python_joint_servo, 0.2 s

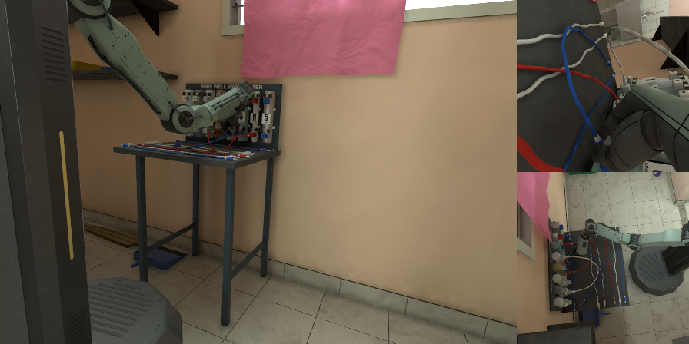R joints 29 37 80 48 -92 -110, 752 -192 800, 63 -11 -77, 17 99 0, 0, tips 20 43 148, 22 69 150, 8 54 76, -13 51 68. Torso joints 449. Base. Camera -565 -648 887, 95 23 -20, 24 -97 5
arm.servo_j([0.510, 0.650, 1.403, 0.834, -1.605, -1.919])
arm.gripper.move(0.000)
arm.move_thumb(0.020, 0.043, 0.148)
arm.move_index(0.022, 0.069, 0.150)
arm.move_middle(0.008, 0.054, 0.076)
arm.move_ring(-0.013, 0.051, 0.068)
torso.move(0.449)
base.move(0.000, 0.000, 0.000)

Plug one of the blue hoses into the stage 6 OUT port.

arm.servo_j([0.509, 0.653, 1.396, 0.832, -1.595, -1.922])
arm.move_thumb(0.021, 0.060, 0.142)
arm.move_index(0.025, 0.051, 0.143)
arm.move_ring(-0.013, 0.050, 0.068)
